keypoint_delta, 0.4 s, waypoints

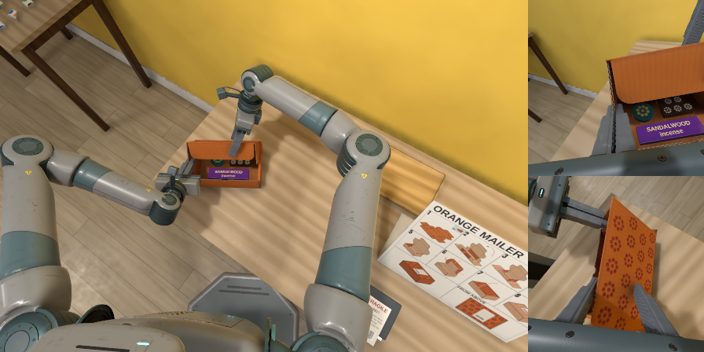R -134 878 461, -36 89 -27, 3 30 95, 65. L -284 926 428, 5 58 82, 100 1 -7, 2. Base. Camera 1042, -4 93 37, 100 4 0

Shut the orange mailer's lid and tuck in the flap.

R500500500501504506501499498 L506495497507508495482509494 B500500500
